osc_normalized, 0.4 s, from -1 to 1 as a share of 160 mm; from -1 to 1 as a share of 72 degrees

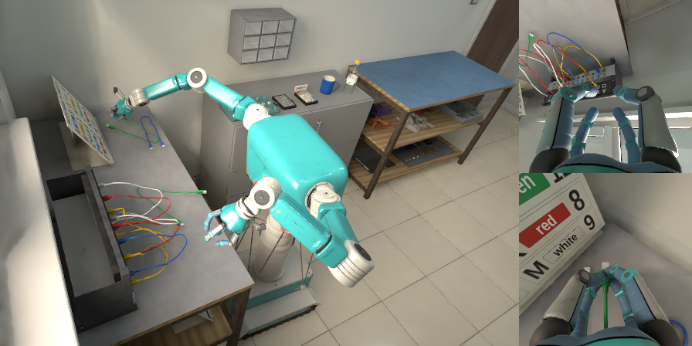R 576 -759 67, 50 -53 -68, -85 -13 -52, 3, tips 0 -1 120, 7 0 123, 0 16 122, -15 0 122. L 476 297 325, 54 -20 -82, -31 86 -41, 36, tips 0 25 123, 25 0 123, 0 -25 124, -25 0 123. Base. Camera 762 906 1164, -41 -63 -66, -89 43 14

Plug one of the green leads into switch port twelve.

[-0.046, 0.265, 0.185, -0.033, -0.043, 0.012, 1.00, 0.000, 0.000, 0.000, 0.000, 0.000, 0.000, 0.000, 0.000, 0.000, 0.000, 0.000, 0.000, 0.000, 0.000, 0.000, 0.000, 0.000, 0.000, 0.44, 0.000, 0.000, 0.000, 0.000, 0.000, 0.000, 0.000, 0.000, 0.000, 0.000, 0.000, 0.000, 0.000, 0.000, 0.000]
